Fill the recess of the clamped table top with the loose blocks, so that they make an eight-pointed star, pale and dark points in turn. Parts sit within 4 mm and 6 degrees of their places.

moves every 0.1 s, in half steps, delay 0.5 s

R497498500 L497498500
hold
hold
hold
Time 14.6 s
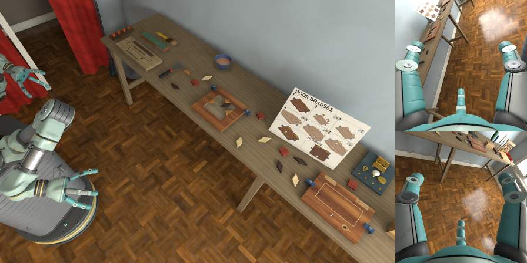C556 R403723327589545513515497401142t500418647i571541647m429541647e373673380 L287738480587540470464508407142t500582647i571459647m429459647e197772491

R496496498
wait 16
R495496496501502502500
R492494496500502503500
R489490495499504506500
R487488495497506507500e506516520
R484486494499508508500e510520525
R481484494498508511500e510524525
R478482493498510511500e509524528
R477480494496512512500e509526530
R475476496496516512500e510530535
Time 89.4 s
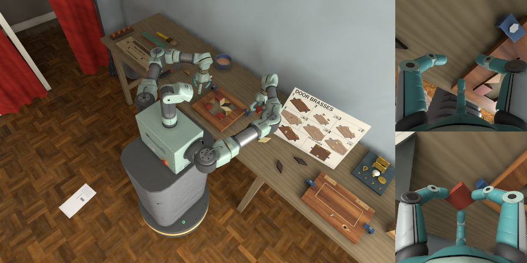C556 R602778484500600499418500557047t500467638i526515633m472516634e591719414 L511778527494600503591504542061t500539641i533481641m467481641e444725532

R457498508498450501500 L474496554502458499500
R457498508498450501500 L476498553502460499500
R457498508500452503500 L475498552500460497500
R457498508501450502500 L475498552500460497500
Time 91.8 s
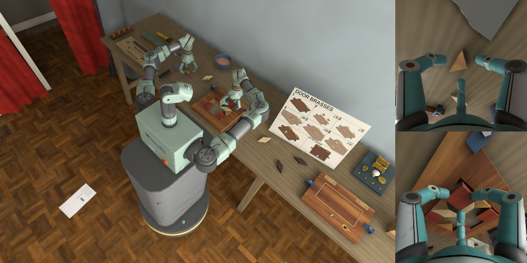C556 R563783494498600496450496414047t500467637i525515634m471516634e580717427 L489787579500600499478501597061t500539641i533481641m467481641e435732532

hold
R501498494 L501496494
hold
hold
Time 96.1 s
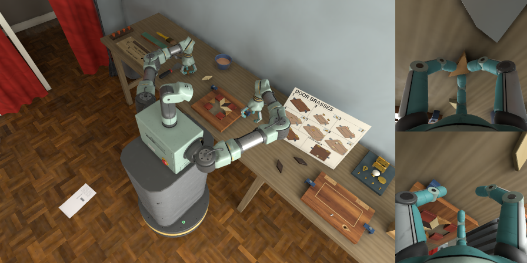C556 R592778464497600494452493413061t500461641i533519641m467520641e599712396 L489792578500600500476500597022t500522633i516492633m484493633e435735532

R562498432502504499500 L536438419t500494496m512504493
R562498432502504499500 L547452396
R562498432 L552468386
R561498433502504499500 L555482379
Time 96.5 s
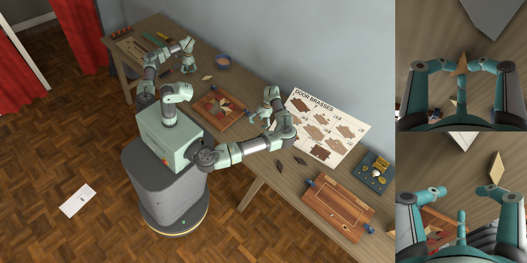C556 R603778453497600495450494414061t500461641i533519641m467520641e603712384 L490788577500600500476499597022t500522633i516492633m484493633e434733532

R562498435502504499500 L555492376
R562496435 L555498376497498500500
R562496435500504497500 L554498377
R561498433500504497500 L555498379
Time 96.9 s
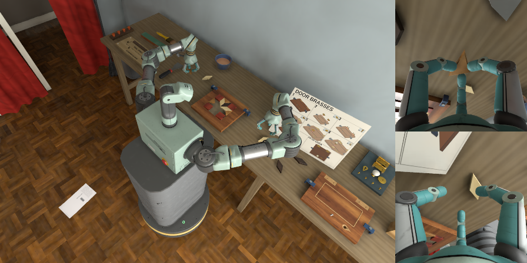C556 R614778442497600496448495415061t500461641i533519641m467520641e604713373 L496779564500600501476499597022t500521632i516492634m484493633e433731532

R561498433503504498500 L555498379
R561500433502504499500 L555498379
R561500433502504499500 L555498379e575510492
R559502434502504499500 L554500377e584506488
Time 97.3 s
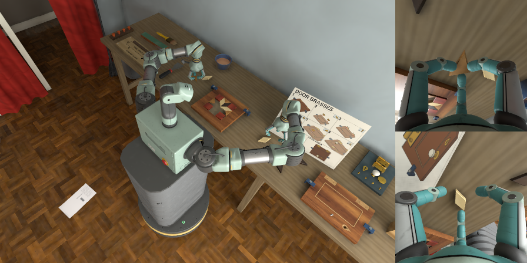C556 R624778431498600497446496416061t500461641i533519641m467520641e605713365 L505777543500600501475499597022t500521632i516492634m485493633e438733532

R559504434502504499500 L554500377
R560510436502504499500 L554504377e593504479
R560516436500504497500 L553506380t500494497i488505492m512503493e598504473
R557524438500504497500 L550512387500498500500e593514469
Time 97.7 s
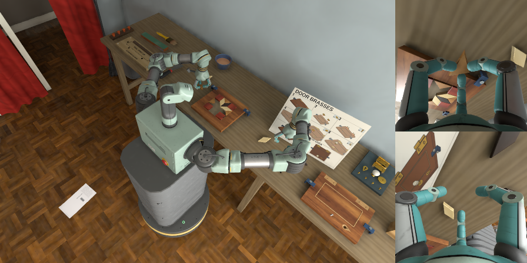C556 R635778420498600498444497417061t500461641i533519641m467520641e605714357 L515777523500600501475499597022t500521632i516491634m485492633e449735532

R550528443500504497500 L546518398
R538528457 L534522420
R524526471502502499500 L523522445499500498500
R510518486502502499500 L509514472
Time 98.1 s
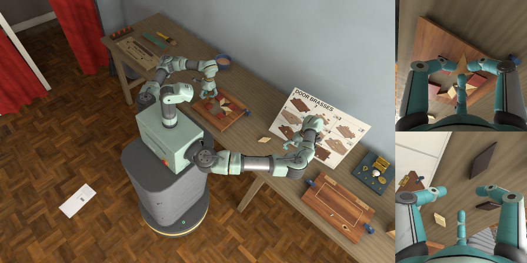C556 R646780409499600499442498418061t500461641i533519641m467520641e604715352 L525778502500600500475499597022t500521632i516491634m485492633e464736528

hold
R499498498
R497496500 L497498500
hold
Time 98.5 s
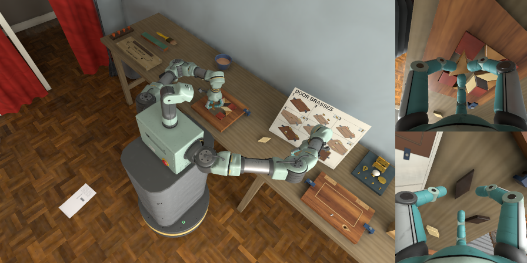C556 R655785400499600499441499420061t500461641i533519641m467520641e605719351 L533781485499600501474499597022t500521632i516491634m485492633e477739523

hold
hold
hold
R494494502 L495500503
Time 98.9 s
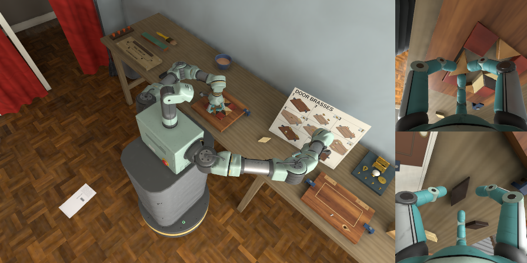C556 R656787399500600500440500420061t500461641i533519641m467520641e605719350 L533783483500600500474500597022t500521632i516491634m485492633e478740523

R493494505
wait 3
Lt500495497i487506491m513502493
L494498499497500500500
L492500496494500502500
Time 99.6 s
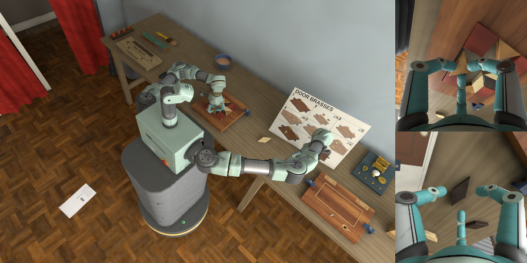C556 R656787399500600500440500420061t500461641i533519641m467520641e605719350 L533783483500600500474500597022t500521632i516491634m485492633e477740523

L492504496491498501500
L495508496
L497510500
L498510501500500500500
L500512503
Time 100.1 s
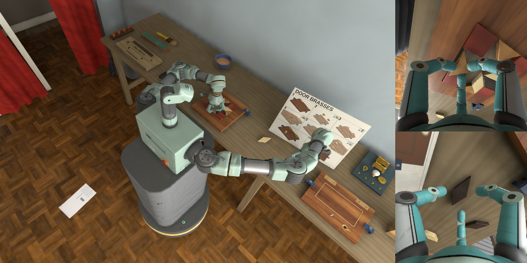C556 R656787399500600500440500420061t500461641i533519641m467520641e605719350 L533783483500600499474501597022t500521632i516491634m485492633e477741523

L501512502
L500512500
L499508498
hold
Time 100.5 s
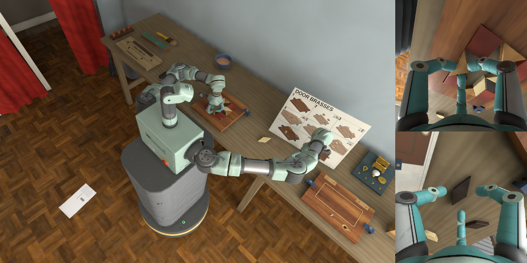C556 R655787399500600500440500420061t500461641i533519641m467520641e605719350 L533785483499600496473503596022t500521632i516491634m485492633e476743523

hold
hold
R499512498t500501498i498498496m503498496 Lt500496498i489505493m510502495
R499526498t500505494i496498494m504497494 L497496500t500499499i496502497m504501498
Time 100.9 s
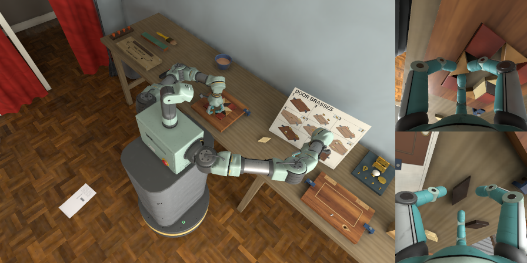C556 R656787399500600500440500420061t500461641i533519641m467520641e605719350 L533788483499600496474503596022t500521632i516491634m485492633e476744523

R499532498i496498494m504498494 L497494500t500501500i501500500m499500500
R497524500i496498495m504498495 L497490500t500502500i502499500m498499500
R497514500i496498497m504498497 L497482500t500504500i503498500m497498500
Rt500501499i496498499m504498499 L496472501t500508500i509494500m491494500
Rt500502498i496497500m504497500 L496460505t500511504i514491505m485490505
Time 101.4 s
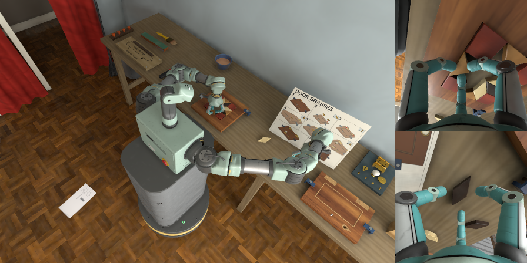C556 R656788399500600500440500420058t500462640i532518639m469518638e605720351 L533788483499600496474503596022t500521632i516491634m485492633e476745522

Rt500503498i496497500m504497500 L496452512500498500500t500511506
Rt500504499i495497500m504497500 L496456525
Rt500504500i495497500m505498500 L494468536500496500500
Rt500503500i495497500m505498500 L492482547
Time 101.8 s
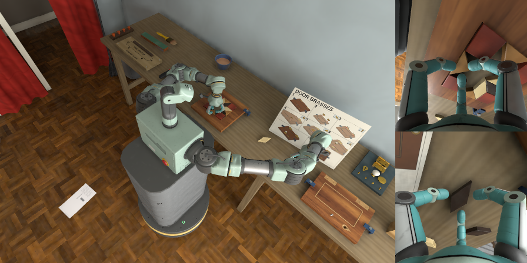C556 R656792399500600500440500420048t500466635i527516633m473516633e605722351 L533787483499600497474503596026t500524632i518491634m483492633e476744523

Rt500506500i495497500m505498500 L492490552500496500500
Rt500502499i498499499m501499499 L492494555
R497494500t500504497i495497496m504497496 L492496555502496499500
R497486500t500506496i492495493m507494494 L492498555
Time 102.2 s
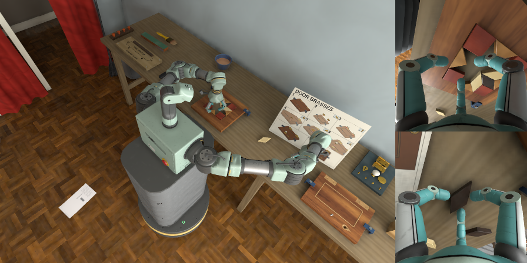C556 R656793399500600500440500420037t500470633i522512633m478512633e605722351 L533779485499600497473503596056t500537638i531482638m469482638e475738524

R496472501499498498500t500507497i492494494m508493494 L492498555502496499500
R486454507499492498500 L493498556
R471442518499486498500t500508496i495494497m506494496 L491498557500496500500
R446436538500480500500i497494497 L490498556
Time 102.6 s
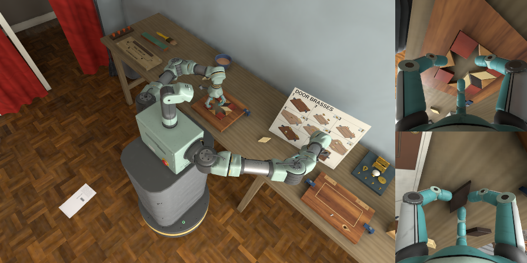C556 R656792399500600500440500420032t500472633i519511634m481512633e605722351 L532778494499600496471503596057t500537639i532482638m468482638e470736526

R421438555500478500500t500509495i497494498m503494497 L490498556503496500500
R400452570500476500500 L492498555
R388468578500476500500 L493498556502496499500
R385484583500474500500m502493498 L493498556502496499500
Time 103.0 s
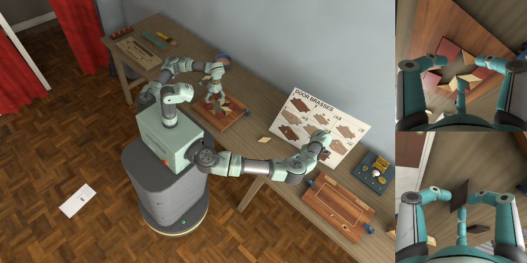C556 R655788400500600500442500419029t500471634i515511631m484511631e605719350 L531778503500600497469503595057t500537639i532482638m468482638e466734528

R382490587501474502500 L492498555
R381496585501474502500i498494498 L492498555502496499500
R380496583501474502500 L492498555
R380496583500474500500 L492498555500496500500
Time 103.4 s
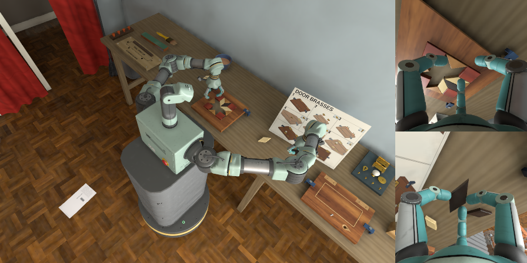C556 R642779409501600500453500412028t500471634i515511631m485511631e604714350 L530778513499600498467502594057t500537639i532482638m468482638e462732529

R381496585500474500500t500510494i499493497m501492497 L492496555
R381498585500474500500 L492498555502496499500
R383498584501474502500 L492498555502496499500
R383498584501474502500i500494498m500493498 L492500555
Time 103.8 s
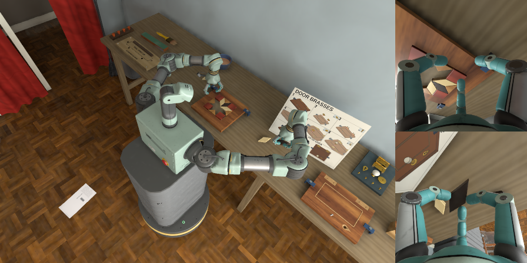C556 R625778422501600500465500406028t500471634i515510631m485511631e604713354 L529778521500600498466502594057t500537639i532482638m468482638e460732530

R383496584501474502500 L492498555503496500500
R381498585500474500500 L493500553
R382498582500474500500 L493500553502496499500
R382498582500476500500 L493502553
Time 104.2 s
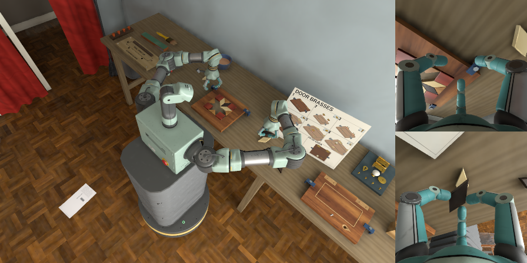C556 R603778438501600500482500402028t500470634i515510631m485511631e605712370 L528778532500600498463502593057t500537639i532482638m468482638e458730530

R383498584501476502500 L493504553502496499500
R383498584501474502500 L493506553
R383500584501474502500 L493510553503496500500
R385502583500474500500 L493514553
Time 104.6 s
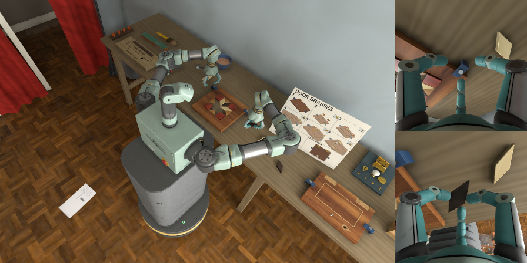C556 R583778453501600500497500400029t500471633i517510632m483510631e601712388 L527778542500600499461501592057t500537639i532482638m468482638e458729530

R385506580500474500500 L494518551500496500500
R390512577500474500500 L494524548500496500500
R400518570503474500500 L494526543
R423522554503478500500 L496524532503498500500
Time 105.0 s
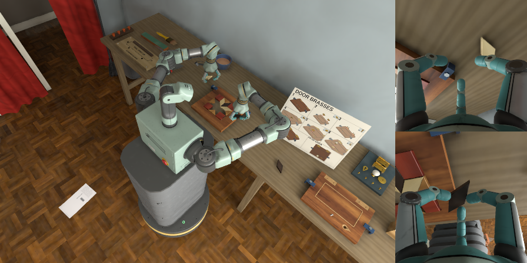C556 R563778468500600500512500401030t500471633i517510632m483510632e593712408 L526780551500600499460501591057t500537639i532482638m468482638e459728530

R447522537503480500500 L498520521503498500500
R473514517 L499512508
hold
hold
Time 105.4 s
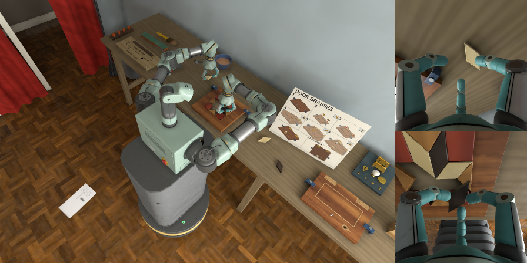C556 R546779481500600499526499403030t500471633i517510632m483510632e584712422 L525783560500600499458501591057t500537639i532482638m468482638e462729530

hold
hold
hold
R502498496 L499496496
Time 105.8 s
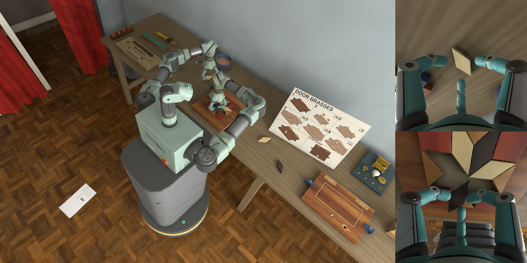C556 R535783489500600500538500407030t500471633i517510632m483510632e575715431 L525787565500600500457500590057t500537639i532482638m468482638e464731529

R504498495 L501496494
hold
L501496494
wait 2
L499496496
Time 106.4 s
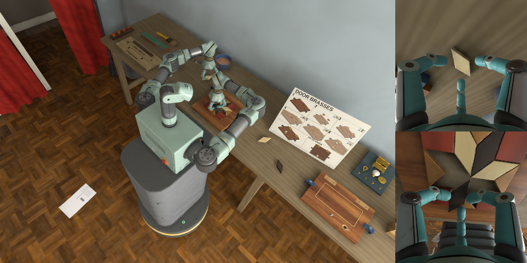C556 R535783489500600501538500407030t500471633i517510632m483510632e576715431 L525787565500600500457500590057t500537639i532482638m468482638e464731529

R503500498501496502500
R504504499502492503500
R506508498501492504500
R503510498
R500512497
R499512496
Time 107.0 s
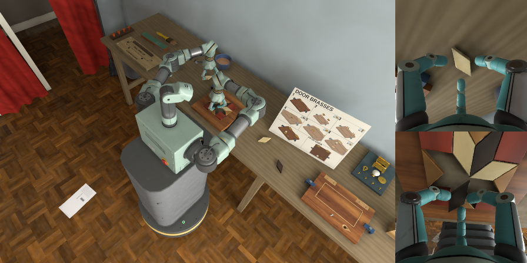C556 R535783489500600501538500407030t500471633i517510632m483510632e576715431 L525787565500600500457500590057t500537639i532482638m468482638e464731529

R497510495502502499500
R498506494502504499500
hold
hold
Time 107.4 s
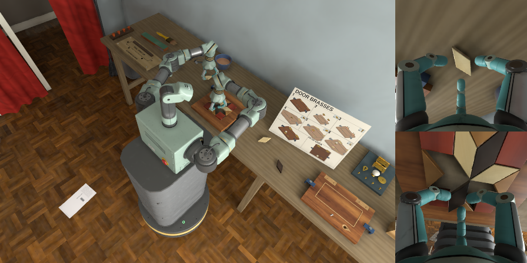C556 R536785489498600501541502409030t500471633i517510632m483510632e577717430 L525787565500600500457500590057t500537639i532482638m468482638e464731529

hold
Rt500508496i499496499m502496499 L500510497t500497498i496502494m504502494
R499496498t500502499i500499500m500499500 L502524499502500499500t500495494
R499494498t500499501i501500500m499500500 L500528497i496502496m504502496
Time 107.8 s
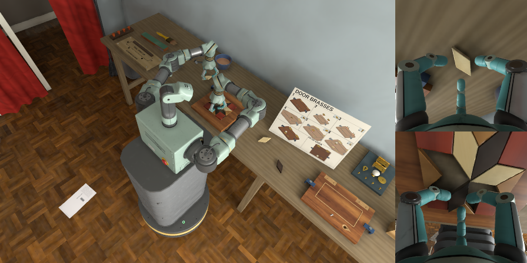C556 R536787488498600501540502408030t500471633i517510632m483510632e577718430 L525787565500600500457500590057t500537639i532482638m468482638e464731529

R499490498t500498503i502501500m498501500 L500522497i496502499m504502499
R499480496t500496505i503502500m497502500 Lt500499499m504502500
R499470496500502500500t500492510i514508506m487508506 Lt500498500i495503500m505503500
R503460493500512500500t500493506m487507506 Lt500497500i495503500m505503500
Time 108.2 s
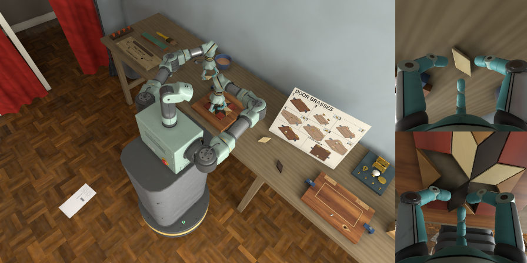C556 R536787488499600501540502408030t500471633i517510632m483511632e577718430 L525789565500600500457500590050t500534636i528484634m472484634e464732529

R508454490498524501500t500494502i510506505m490505505 Lt500497500i495503500m505503500
R519460485498536501500t500501496 Lt500497500i495503500m505503500
R527472479498544501500t500501497 Lt500494500i495503500m505503500
R534486472500548500500 Li495503500m505503500
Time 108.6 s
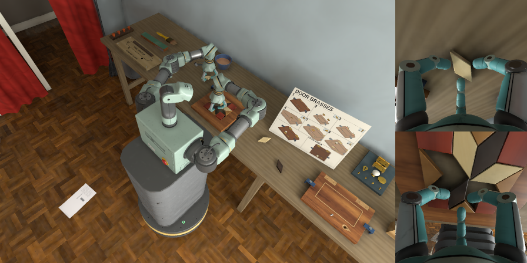C556 R536785488499600501540502408040t500466640i522512634m478513633e577716430 L525792565500600500457500590042t500531633i524486633m476486633e464734529

R537492469500548500500t500500499 Lt500497498i497502497m503502497
R539496468500548500500 L499488496t500495497i493505494m507505494
R540498470498550501500i501500500 L499476496t500493496i491507492m509507492
R542498469498550501500 L500456493500502500500i493506495m507506495
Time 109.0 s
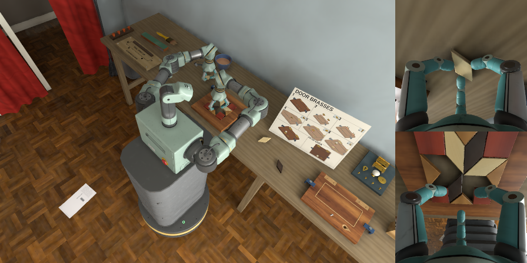C556 R538778487498600501523501403057t500463640i531518638m469518638e578712428 L525792565500600500457500590032t500528633i519489634m481489633e464734529

R540498467500550500500 L501442487500506500500m505506496
R540498467500548500500 L500436476500512500500t500491495i496506497m504506497
R540498467500548500500 L503438466500514500500
R539498468498548501500 L505454458500516500500e495486503
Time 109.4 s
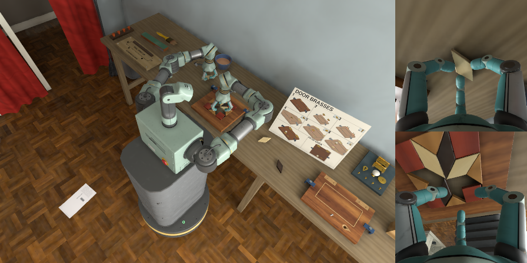C556 R545778482498600501494501400057t500463639i531518638m469518638e584713422 L525791565500600500457500590029t500528633i516489632m484489632e464733529

R539498468500550500500 L504468453500516500500i497507497m503507497
R539498468500550500500 L505484451500516500500
R540498467500550500500 L505492451500516500500
R540498467498548501500 L505494451500514500500
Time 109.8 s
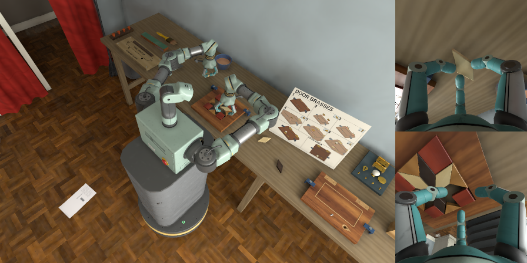C556 R552778477498600501465501406057t500463639i532518638m469518638e589714416 L526781562500600501461500592028t500529634i515489631m485489631e462728529

R540498467497548500500 L505496451498514501500i498507498m502507498
R540498470497548500500 L506496452498514501500
R540498470500550500500 L506498452498516501500
R540498470500550500500 L506498452499516498500
